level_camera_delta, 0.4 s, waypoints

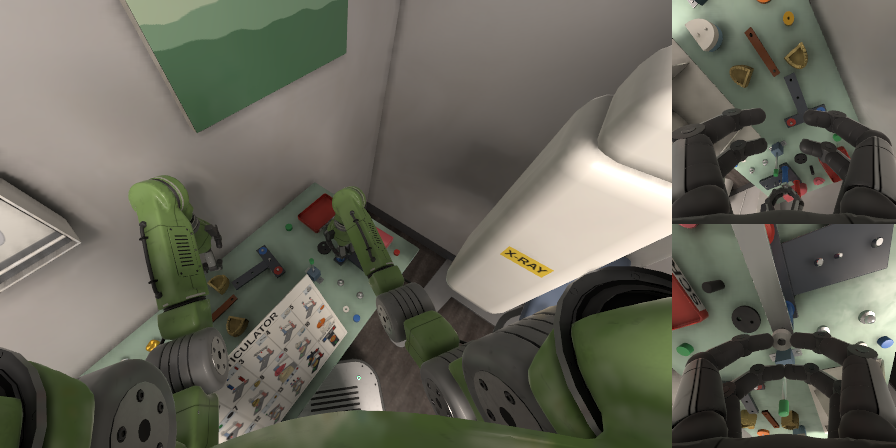R 5 766 416, -12 99 -3, 55 4 -83, 15, tips 18 -17 131, 18 14 131, -18 6 127, -18 -6 128. L -339 616 308, 0 100 1, -27 0 96, 37, tips 18 26 130, 18 -26 131, -18 -26 130, -18 26 130. Base. Head -7 56. Camera 1680, 0 83 56, 100 0 0

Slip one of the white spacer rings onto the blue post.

R500511500500500500485t500505497i500490495m500498499r500502499 L500500500500500500499t500499499i500501499m500501500r500500500 B500500500
